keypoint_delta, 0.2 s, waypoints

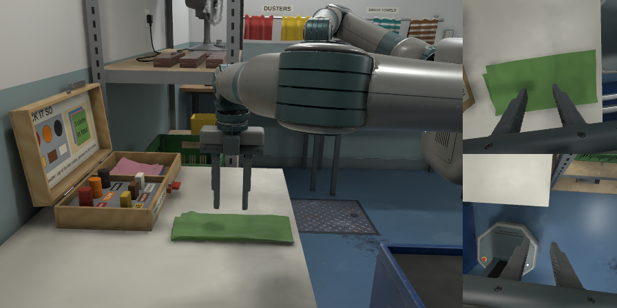R 242 268 1147, 0 100 0, 12 0 99, 40. L 4 363 779, 0 100 0, 100 0 -4, 49. Base. Camera 426, 0 31 95, 100 -1 0

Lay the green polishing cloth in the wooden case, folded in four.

R500500501 L514500475500501503500501497 B507501485
